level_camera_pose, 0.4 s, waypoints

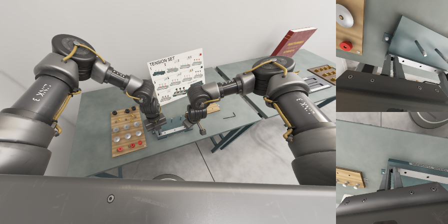R 136 600 337, 5 97 22, -77 18 -61, 8. L -53 601 283, 15 97 -21, 90 -4 44, 8. Base. Camera 644, 0 81 59, 100 0 0
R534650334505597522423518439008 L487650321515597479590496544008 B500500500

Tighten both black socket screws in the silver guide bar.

R534650335505597522422518440023 L487650321515597479590496543037
